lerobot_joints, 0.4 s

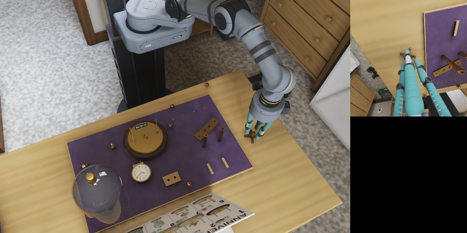R joints -53 44 58 57 -22 76 -43, 637 201 43, 0 0 -100, 51 -86 0, 34. Torso joints 730. Base. Camera 1005 -293 975, -49 23 -84, 41 91 0
{"j1.pos": -52.7, "j2.pos": 43.7, "j3.pos": 58.4, "j4.pos": 57.1, "j5.pos": -21.6, "j6.pos": 76.2, "j7.pos": -42.6, "grip.pos": 26, "t1.pos": 729.8, "forward.pos": 0.0, "left.pos": 0.0, "turn_left.pos": 0.0}

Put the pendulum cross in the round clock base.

{"j1.pos": -54.8, "j2.pos": 46.2, "j3.pos": 60.9, "j4.pos": 55.6, "j5.pos": -21.1, "j6.pos": 74.8, "j7.pos": -42.6, "grip.pos": 26, "t1.pos": 730.0, "forward.pos": 0.0, "left.pos": 0.0, "turn_left.pos": 0.0}
